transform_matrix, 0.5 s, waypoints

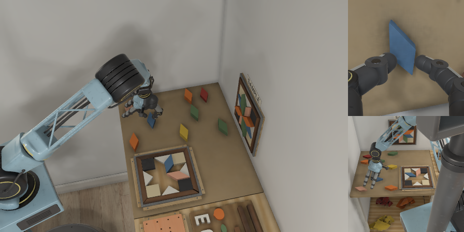R 696 251 52, 9 9 -99, -73 69 0, 24, tips 0 -25 176, 30 122 159, 0 22 178, -30 125 157. Base. Camera 255 -829 1376, 31 58 -76, 86 -51 -4
matrix: -0.680 -0.727 0.095 0.696 -0.721 0.686 0.094 0.251 -0.133 -0.005 -0.991 0.052; gripper: 0.024; thumb: 0.000 -0.025 0.176; index: 0.030 0.122 0.159; middle: 0.000 0.022 0.178; ring: -0.030 0.125 0.157
base: 0.000 0.000 0.000

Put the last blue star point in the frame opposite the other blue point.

matrix: -0.680 -0.727 0.094 0.695 -0.721 0.687 0.093 0.251 -0.133 -0.004 -0.991 0.039; index: 0.030 0.126 0.156; middle: 0.000 0.023 0.178; ring: -0.030 0.124 0.157
